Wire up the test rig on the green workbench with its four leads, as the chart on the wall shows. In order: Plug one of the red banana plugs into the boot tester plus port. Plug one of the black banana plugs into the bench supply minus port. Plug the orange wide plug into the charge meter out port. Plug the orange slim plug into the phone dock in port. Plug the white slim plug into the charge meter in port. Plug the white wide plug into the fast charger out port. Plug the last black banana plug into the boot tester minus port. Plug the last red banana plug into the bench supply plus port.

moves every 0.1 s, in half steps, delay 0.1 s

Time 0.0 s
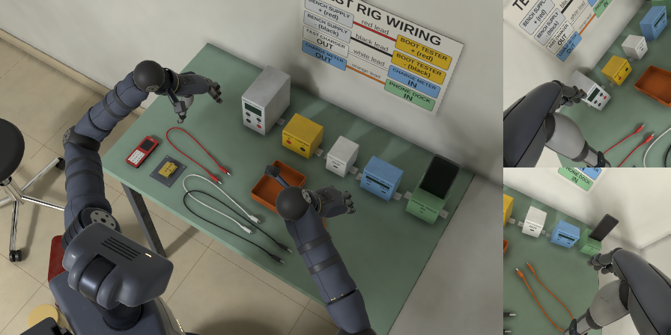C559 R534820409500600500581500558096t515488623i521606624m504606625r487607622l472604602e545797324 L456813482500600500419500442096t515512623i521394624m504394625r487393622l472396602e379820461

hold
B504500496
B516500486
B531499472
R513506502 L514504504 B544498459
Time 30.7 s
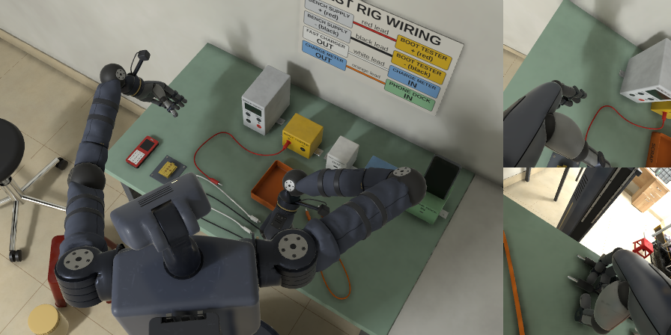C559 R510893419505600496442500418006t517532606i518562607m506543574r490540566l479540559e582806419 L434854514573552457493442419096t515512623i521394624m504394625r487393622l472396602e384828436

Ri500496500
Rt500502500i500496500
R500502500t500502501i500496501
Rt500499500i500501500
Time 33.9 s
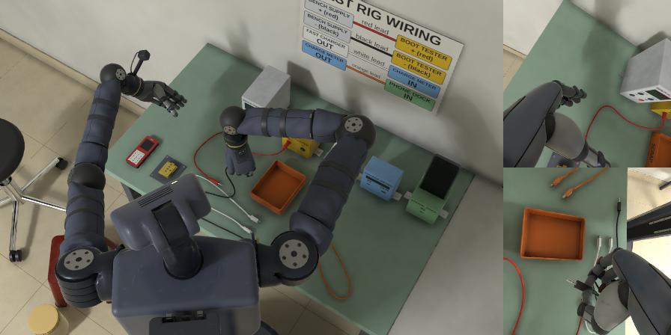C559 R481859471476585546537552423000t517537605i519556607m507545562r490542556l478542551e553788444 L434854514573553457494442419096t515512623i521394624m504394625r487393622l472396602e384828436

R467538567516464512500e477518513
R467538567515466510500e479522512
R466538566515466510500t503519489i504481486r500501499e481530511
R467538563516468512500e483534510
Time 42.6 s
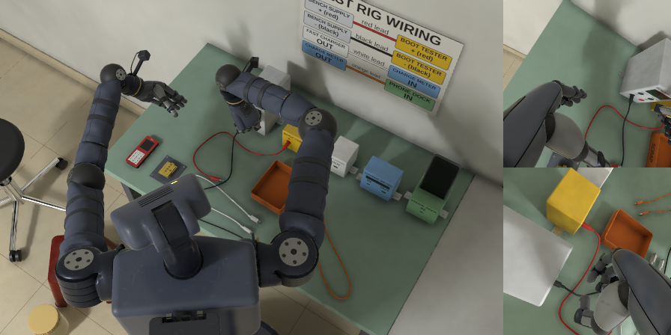C559 R481862507470590531573542446011t517529607i518565607m507543574r490540566l479539560e531792452 L434854514573552457493442419096t515512623i521394624m504394625r487393622l472396602e384828436

R499496498
R500500500
hold
hold
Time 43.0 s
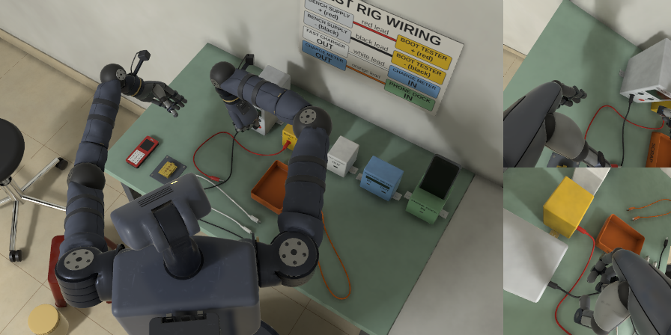C559 R481860507474592529574538445011t517529607i518565607m507543574r490540566l479539560e528791453 L434854514573552457493442419096t515512623i521394624m504394625r487393622l472396602e384828436

hold
R500502500
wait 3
Rt500499501i500501502m500500501
Rt501493509i499509511m499501512
Rt501479517i500525518m498513534
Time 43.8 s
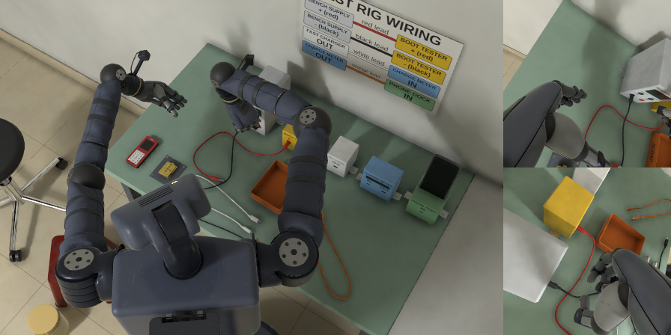C559 R481861507474592529574538445011t517529607i518565608m507543574r490540566l479539560e528791453 L434854514573552457493442419096t515512623i521394624m504394625r487393622l472396602e384828436

Rt500470516i503534514m499544547
Rt499470508i506529505m501558537
Rt498480501i506514499m502548516
Rt497489498i504505499m501525502
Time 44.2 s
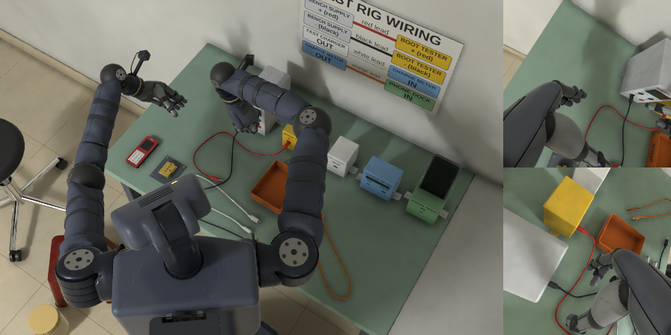C559 R481861507474592529574538445077t518499625i520601626m505581624r490540566l479539560e528791453 L434854514573552457493442419096t515512623i521394624m504394625r487393622l472396602e384828436

Rm500509499
hold
hold
R495502491501492497500t500507501i500492500m500491500
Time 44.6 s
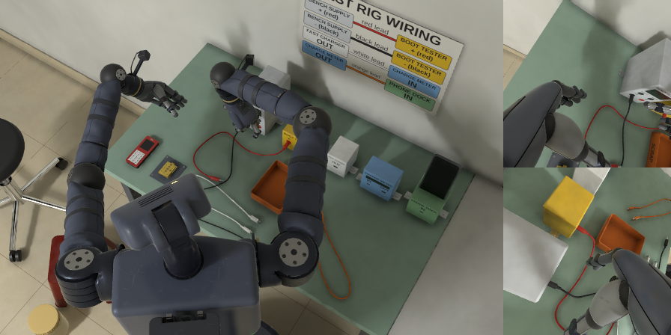C559 R481861507474592529574538445096t515488623i524604625m506606625r490540566l479539560e528791453 L434854514573552457493442419096t515512623i521394624m504394625r487393622l472396602e384828436

R489502481500482493500t500511501i500488500m500488500
R486502471499474491500t500514501i500489500m500488500
R483504466500468488500t500512500i500489500m500488500
R481504463499464487500t500512500i500487500m500488500
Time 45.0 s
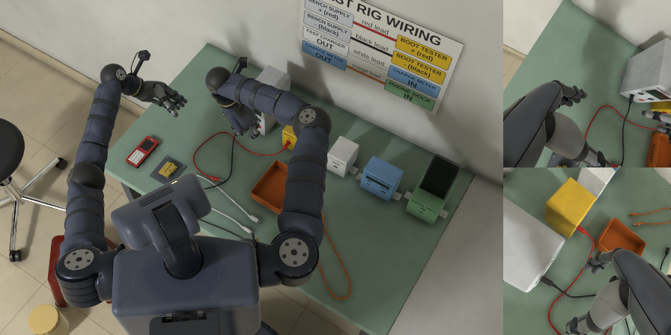C559 R479861503474593526582535454080t515499624i524592625m506595625r490540566l479539560e528790453 L434854514573552457493442419096t515512623i521394624m504394625r487393622l472396602e384828436

R480504461499464487500t500513500i500488500m500488500
R481504460499464487500t500512500i500488500m500488500
R480504461500464488500t500511500i500488500m500488500
R480506461500464488500t500509500i500488500m500488500e484484500 L503498494506504503500
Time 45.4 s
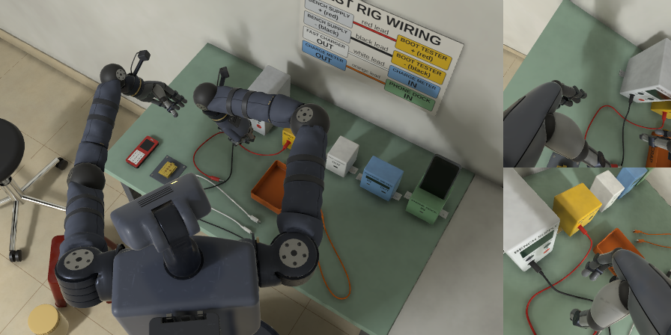C559 R475862495478596519594526478050t515514625i524578625m506580625r490540566l479539560e526788452 L434854514573552457493442419096t515512623i521394624m504394625r487393622l472396602e384828436

R480506461500464488500t500509500i500495500m500490500 L507496484511510507500
R479506459502464487500t500508500i500496500m500495500 L511496475516514512500
R480508458502464487500t500503500m500497500 L516494468522520515500
R481510460505464488500 L517496462523522517500
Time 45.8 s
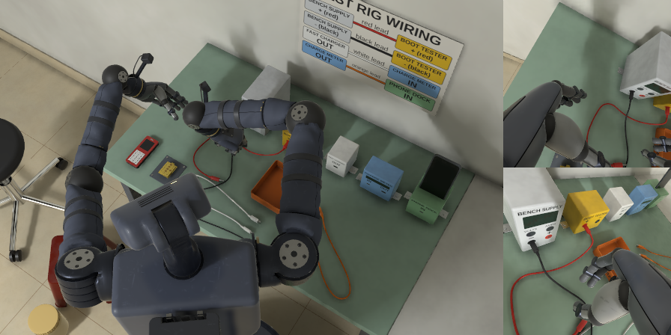C559 R471864486482597514598518504028t515525625i524568626m506567625r490540566l479539560e524785452 L436854511568559457491448415096t515512623i521394624m504394625r487393622l472396602e382831435

R480510461505464488500t501507498i500495499m500495499r500500499l500500499 L517494462523522517500
R479512459505464488500t500501500i500499500m501500500r500499500l501500500 L516496463523522517500
R479512459506464490500t500501500l500500501 L516494463525522516500
R481514460507464492500m500502501l500500501 L516496463523522517500
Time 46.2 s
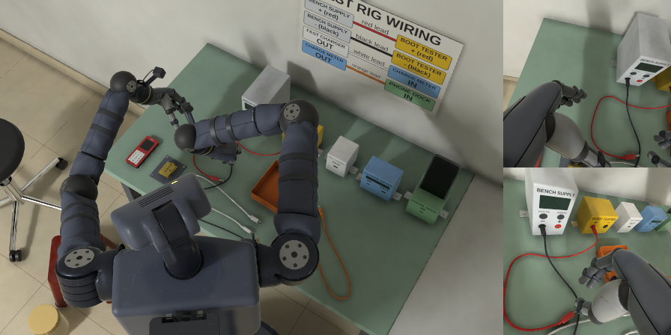C559 R467866477487598513595508531019t516530624i524564625m506564625r490540566l479539559e519784452 L439853503553575459482462409096t515512623i521394624m504394625r487393622l472396602e378835431

R480514458508464491500i500501500 L518494464523524517500
R480516458508464491500r500501500 L518496464523524517500
R480516458508464491500 L517496462523522517500
R481516460508464491500 L515496461523522517500
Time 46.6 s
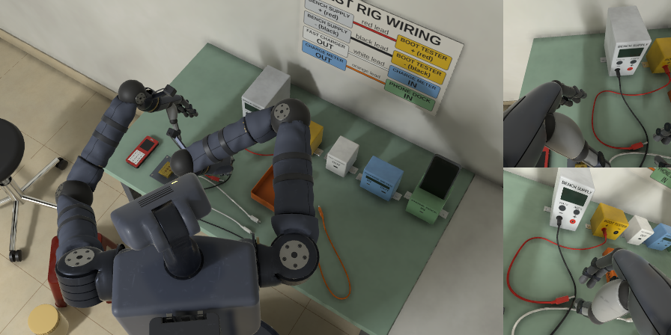C559 R463869469490598516583499556023t515528624i524565625m506566626r490540566l479539560e514783452 L442853496536587466471476407096t515512623i521394624m504394625r487393622l472396602e374837429

R481516460509464492500e479524503 L516496463522520515500
R480516458509464492500e479528503 L514498471519516512500
R481518460509466492500e470518501 L511498480512512509500
R485514470508472493500 L506500490505508504500
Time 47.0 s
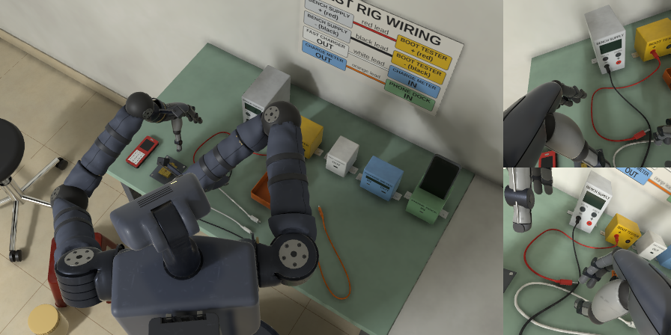C559 R458873460492598520565490575023t515528624i524565625m506566626r490540566l479539560e509786453 L444853489522595477460488409096t515512623i521394624m504394625r487393622l472396602e372838427

R490510478504480495500
R495504487 L499500498500500500500
R500502496502496499500
hold
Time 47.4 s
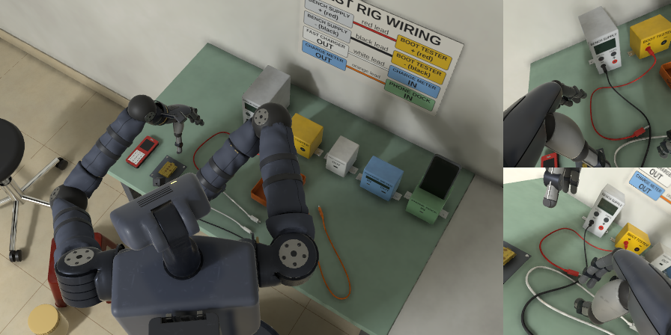C559 R456875455492597523552485584023t515528624i524565625m506566626r490540566l479539560e504787452 L445853488519596479457489410096t515512623i521394624m504394625r487393622l472396602e371838427

R500500500500500500500
hold
B500500494
B501500483
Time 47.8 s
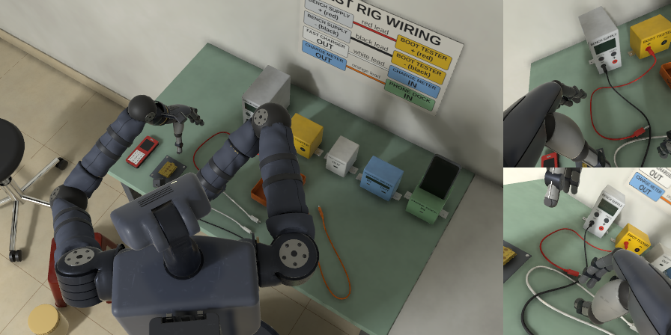C559 R456875455492597523552484584023t515528624i524565625m506566626r490540566l479539560e504787452 L445853487519596479457489410096t515512623i521394624m504394625r487393622l472396602e371838427

B501500470
R504500500 L505500501 B501500458
R504500500 B502500447
B502500438
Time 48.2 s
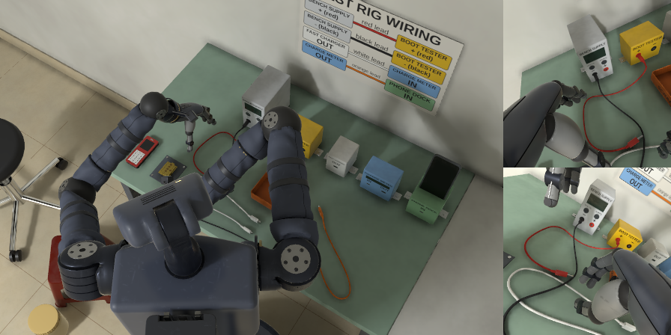C559 R464875455494597524558484580023t515528624i524565625m506566626r490540566l479539560e512787449 L455853489517596478450489414096t515512623i521394624m504394625r487393622l472396602e378838434

R503500501 L503500501 B502500431
B503500426
B503500423
B503500422
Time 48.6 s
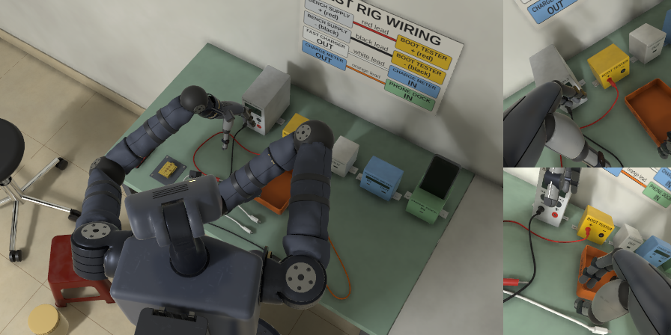C559 R486875453499597524573484567023t515528624i524565625m506566626r490540566l479539560e531787438 L484853488513596475434489426096t515512623i521394624m504394625r487393622l472396602e397838450

B502500422
B502500425
B502500430
B503500437
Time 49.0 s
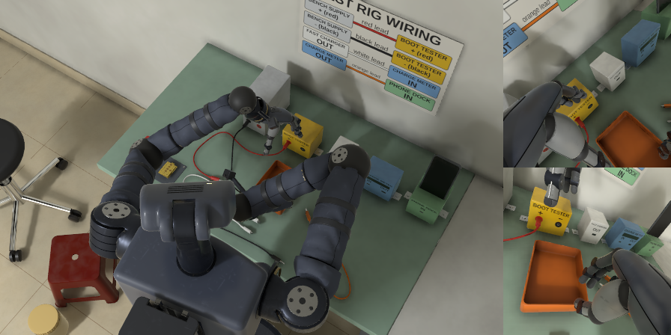C559 R509875446504597524586484548023t515528624i524565625m506566626r490540566l479539560e550787420 L515853480506596473419489443096t515512623i521394624m504394625r487393622l472396602e422838463

B502500445
B502500456
B501500467
L496498500 B501500479
